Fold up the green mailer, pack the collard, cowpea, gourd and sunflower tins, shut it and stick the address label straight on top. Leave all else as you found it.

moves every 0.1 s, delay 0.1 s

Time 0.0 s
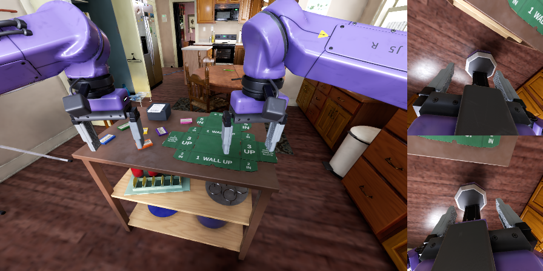C535 R524555319500600500600500508094e591522273 L447556322500600500600500509094e398524259 E495535

hold
B500500505
B500500519
B500500538
R498500500 L498500499 B500500555
L497500499 B500500564
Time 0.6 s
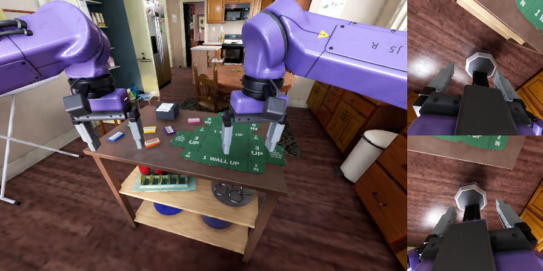C535 R524555319500600500600500508094e591522271 L447556322500600500600500509094e398524261 E495535

R498500500 B500500565
B500500559
B500500547
B500500530
B502500511
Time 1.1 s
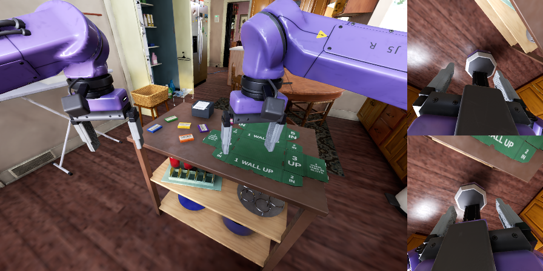C535 R524555319500600500600500508094e591522273 L447556322500600500600500509094e398524259 E495535

R502500500 L502500501 B511500500
R502500500 B526500497
B541500499
B552500499
B558500500
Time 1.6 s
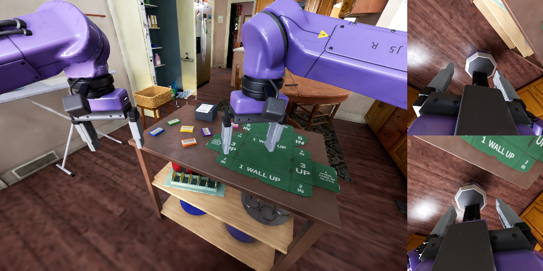C535 R524555319500600500600500508094e591522271 L447556323500600500600500509094e398524257 E495535

B558500500
B552500500
B540500500
B525500500
B510500498
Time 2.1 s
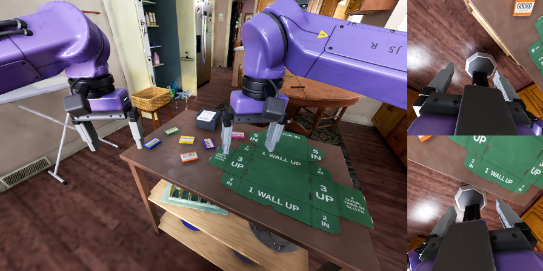C535 R524556319500600499600500508094e591521272 L447556322500600499600500509094e398524257 E495535

B501500491
B499500478
B501500464
R502501502 L502501502 B502500451
B502500441
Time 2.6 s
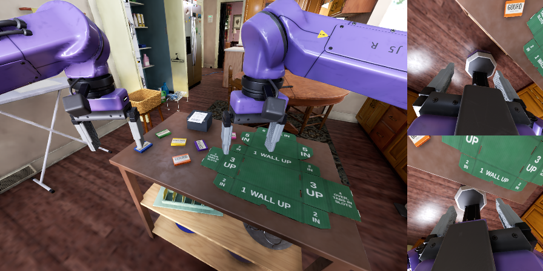C535 R524555319500600500600500508094e591522273 L447556322500600500600500509094e398524259 E495535

B503500432
R502499498 L502499499 B503500426
B503500423
B502500422
B503500424
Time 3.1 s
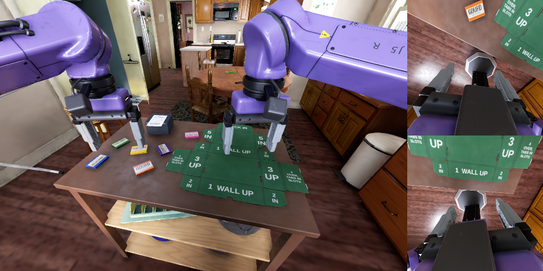C535 R525555319500600500600500508094e590522275 L448556323500600500600500509094e397524256 E495535

L500499499 B503500428
B503500435
L499500500 B502500444
R499500500 B501500455
B501500468
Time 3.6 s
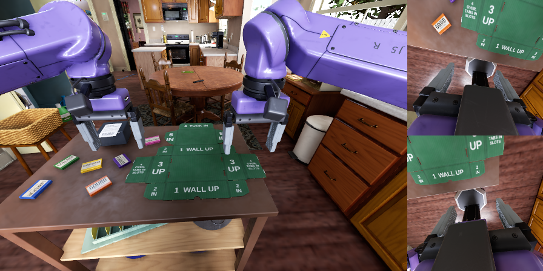C535 R524555319500600500600500508094e591522273 L447556323500600500600500509094e398524259 E495535

B501500482
R498500500 L498500499
hold
hold
hold
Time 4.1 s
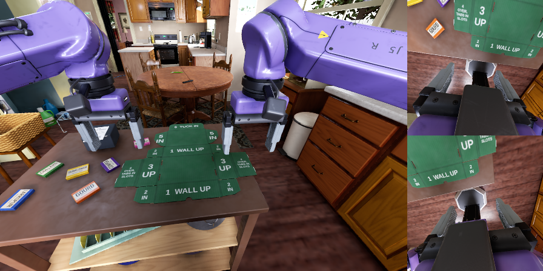C535 R524555319500600500600500509094e591522273 L447556322500600500600500509094e398524259 E495535

hold
hold
hold
E501501
E508513
E520533
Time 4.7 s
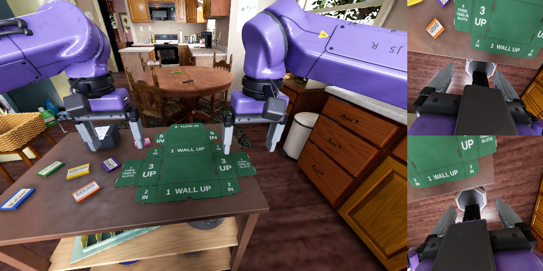C535 R524555319500600500600500508094e591522273 L447556323500600500600500508094e398524259 E495535

E529547
E526543
hold
hold
hold
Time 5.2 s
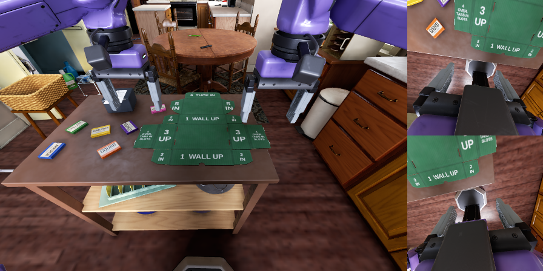C546 R534552318500600500600500497094e595518264 L458552330500600500600500497094e402520272 E502546

hold
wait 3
R500498500 L500498500
R500492500e500492500 L500492500e500492500
R500483500e500483500 L500483500e500483500
R500474500e500475500 L500474499e501475500
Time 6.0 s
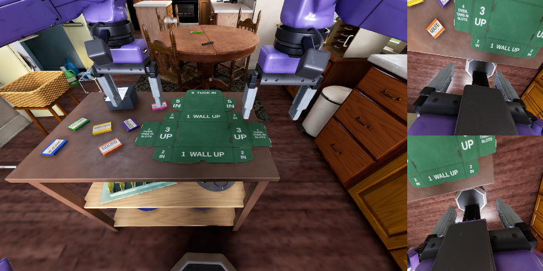C546 R535551318500600500600500497094e595518264 L459552330500600500600500497094e402521272 E502546

R500469499e498472499 L500469499e502472499
R500469499e498473499 L500469500e502472499
R500473500e499474500 L500473500e501474500
R500476500e500475500 L500476500e500475500
R500477500e500476500 L500477500e499476500
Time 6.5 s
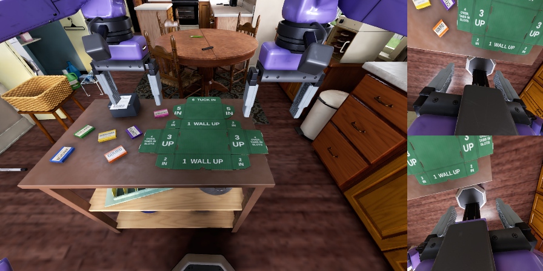C546 R535550318500600500600500497094e595518264 L459550330500600500600500497094e403520272 E502546

R500476500e500476500 L500476500e500476500
R500477500e501477501 L500477500e500476500
R500481500e502478501 L500481500e498478501
R500488500e503484501 L500488500e497485502
hold
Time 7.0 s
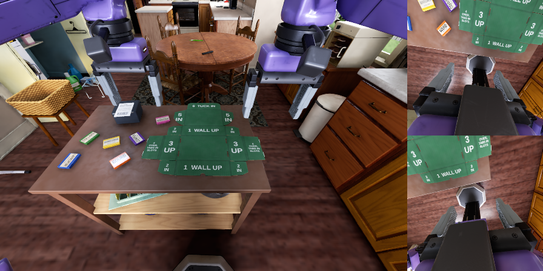C546 R535551318500600500600500497094e595518264 L459551330500600500600500497094e403521272 E502546

hold
R500500500
hold
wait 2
R501501503501501500500 L500500500
R503503508503503499500
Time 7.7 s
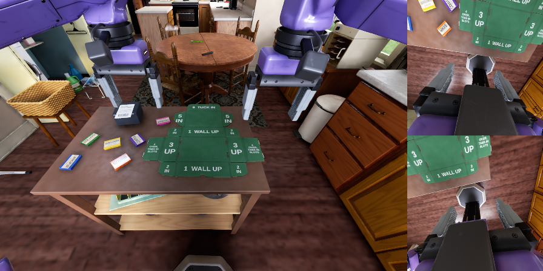C546 R535552318500600500600500496094e596518264 L459552330500600500600500497094e402520273 E502546

R506506515506505498500
R509509522509508497500
R511512529512510496500
R514514536515512496500
R517515543518514496500e501502502
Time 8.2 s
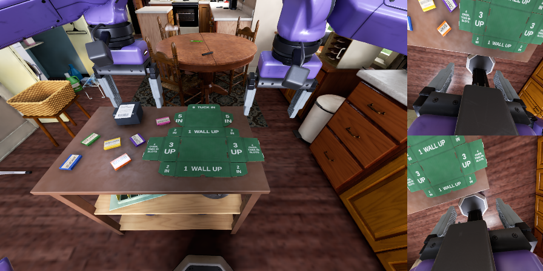C546 R538555327505599512599497486094e596519265 L459552330500600500600500497094e402520273 E502546

R519515549521515497500e502502502
R520514553524516497500e502503502
R520513556527515499500e504505504
R519511558529514501500e505506504
R516509558531512504500e506507504
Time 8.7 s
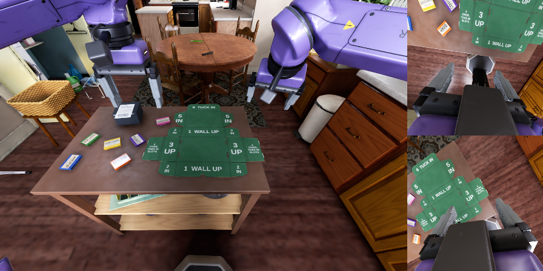C546 R547562350515589543593502462094e597520267 L459552330500600500600500497094e402520273 E502546

R511507556532508506500e506507504
R503503554533504509500e506508504
R494499550533499513500e506508504
R484494544531494516500e507508504
R474489536530488518500e508509504
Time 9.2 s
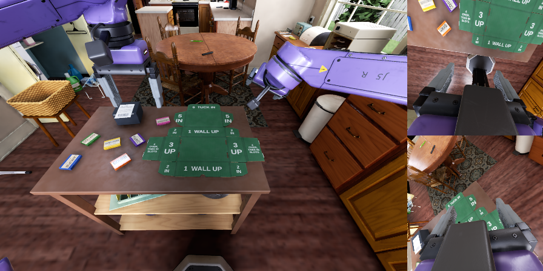C546 R548564377508557582586538465094e599524269 L459552330500600500600500497094e402520273 E502546

R464485527527481519500e508509504
R454482516523475519500e508510504
R447481503518470518500e508510503
R443485490513467515500e508510504
R444493479507464511500e508510503
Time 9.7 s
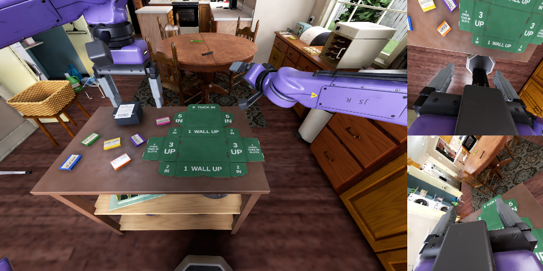C546 R528556383463523590574566513094e602528271 L459552330500600500600500497094e402520273 E502546

R450504470500464506500e508510503
R459517463494466499500e508511503
R471530461489470493500e508511503
R485541462485474487500e507510503
R500550466482480482500e507510503
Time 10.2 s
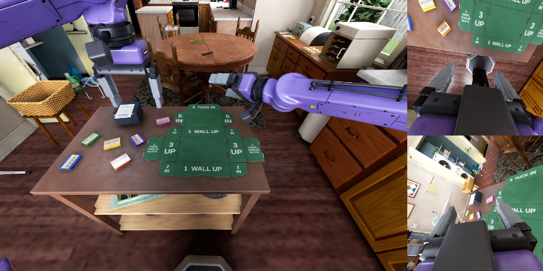C546 R511565368426532559561568540094e605532273 L459552330500600500600500497094e402520273 E502546

R514554472482487477500e506509503
R527555479483494474500e505509503
R537552487484500472500e504508502
R545547494487505472500e503507502
R550540500490509473500e503506502
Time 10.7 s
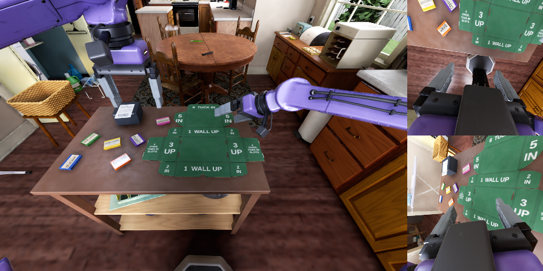C546 R520587359438567540578553532094e607535273 L459552330500600500600500497094e402520273 E502546

R553532504493512474500e503505501
R552525506496514476500e502504502
R549517508498514478500e502503501
R545511509500513481500e501502501
R539506509501512484500e501503501
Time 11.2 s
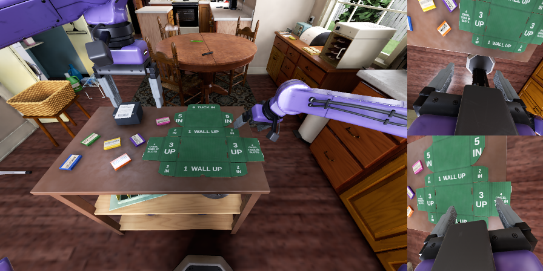C546 R543600361475588541597522512094e609538274 L459552330500600500600500497094e402520273 E502546

R532503508502510487500e501502501
R524501506502508490500e501502501
R516500504502506494500e500501500
R508500502501503497500
hold
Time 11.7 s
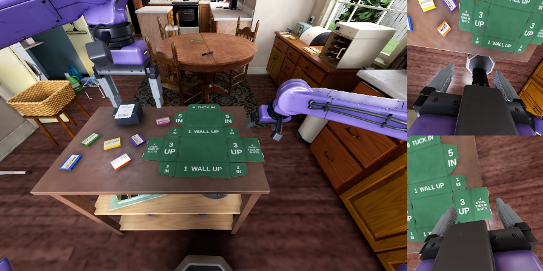C546 R555601364495589545600506499094e610539274 L459552330500600500600500497094e402520273 E502546

hold
R500503500500500500488 L499503502501500500488
R500520499 L494518513505500499500
R499541499 L487536525510499499500
R499555500500500499500e500516513 L482548534513499498500
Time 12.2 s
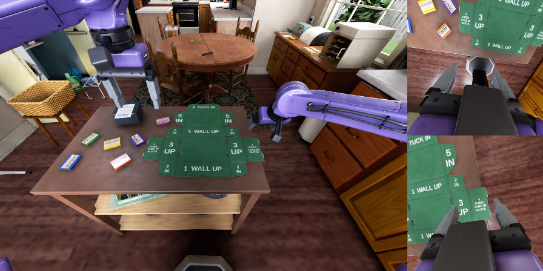C546 R555607364495589546600506499082e609540276 L457557334500600506600500497082e398523274 E502546

R499555501e499517514 L480551537514499498500
R500537499 L481551537514499498500
R500517499 L482550536515499498500e476535507
R500503499 L482550536515499498500e477535505
L481550536515499498500e479534504
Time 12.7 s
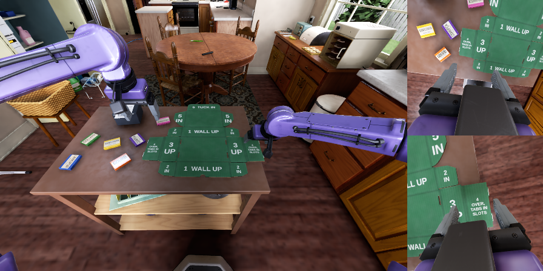C546 R555622364496589545600505499082e609545279 L449578349503597525600498498082e389535277 E502546

L481552535514499498500e483531502
L483554532513499498500e485531502
L487556525510499499500
L490558518508500499500
L494559510
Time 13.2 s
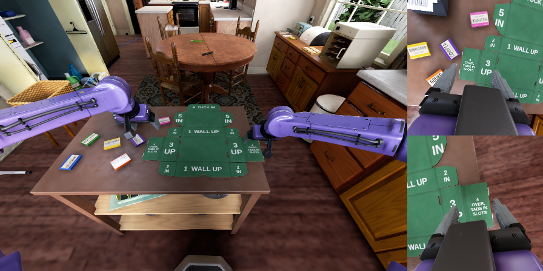C546 R555622364496589546600505499082e609545279 L442603363505590542600495499082e382549279 E502546

L497556505
L500541501e499514505
L500523500
hold
hold
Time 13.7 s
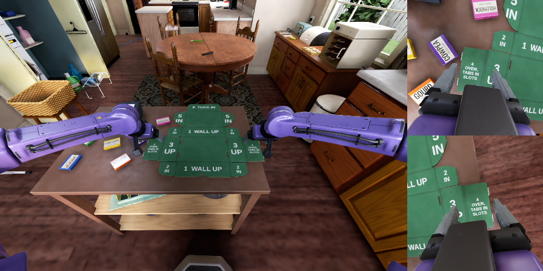C546 R555622364496589545600505499082e609545279 L441622365505589545600495498082e381557281 E502546

hold
hold
R501518498 L501518497
R501533496 L501533495
R500534495 L501534495
R500520498 L500520498
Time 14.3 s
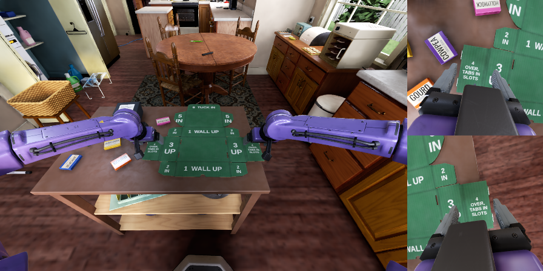C546 R555627363496589545600505499082e609546280 L441627364505589545600495499082e381558282 E502546

R500509499e501506502 L500508499
R500505499 L500505499
R495503500 L505504500
R491502500 L509502500500499500500
R492501500 L508501500
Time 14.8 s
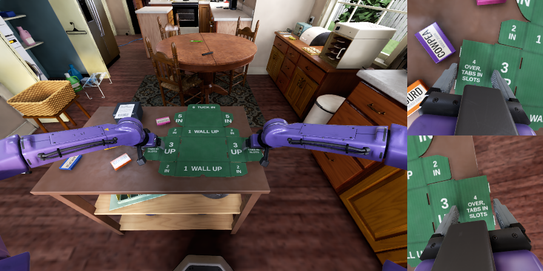C546 R555633363496589546600505499082e609549282 L441633364505589545600495499082e381560283 E502546

R494500499
hold
hold
R494500500
R494501500 L506500499500501498500
R494500500500500499500 L506500499500501501500
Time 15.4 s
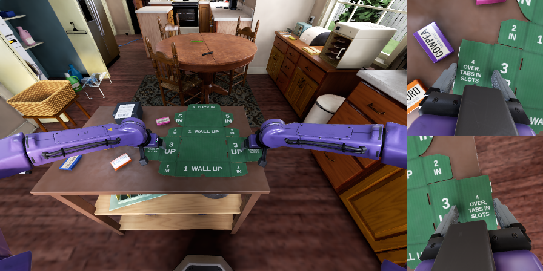C546 R554633363498589546600503499083e607548283 L442633364503589545600497500083e382559284 E502546

R494499500500500496500 L506498500500501504500e505499506
R494498500500500492500 L507497500500500507500
R493498500500499490500 L507497500500500510500
R492497499499499487500e477490512 L508496500500500513500
R490495499499499487500e476490512 L510494499500501513500
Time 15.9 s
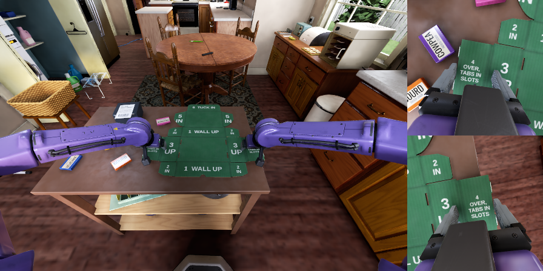C546 R554633363508589546600493498083e603545286 L442633364494589546600507500083e386558287 E502546

R487488499499499498500 L513487499500501502500
R483480500500499511500 L517480500500501488500
R478473500500499521500 L522473500500501478500
R473472500500499525500 L527472499500501475500
R470478500500499526500 L530477499499501474500
